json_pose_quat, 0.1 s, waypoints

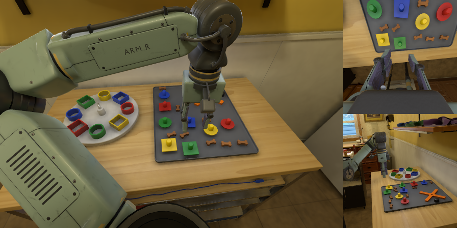R 509 -112 1026, 0 1 -100, -13 -99 -1, 44. Base. Head -7 45. Camera 236 -10 1347, 70 -9 -71, -13 -99 0
{"arm": {"position": [0.509, -0.112, 1.026], "rotation": [0.005, -0.998, 0.064, 0.000], "gripper": 0.044}, "base": [0.000, 0.000, 0.000], "head": [-0.126, 0.793]}

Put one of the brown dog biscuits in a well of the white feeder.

{"arm": {"position": [0.511, -0.148, 0.998], "rotation": [-0.001, -0.999, 0.050, 0.000]}, "base": [-0.001, 0.000, 0.000], "head": [-0.131, 0.790]}
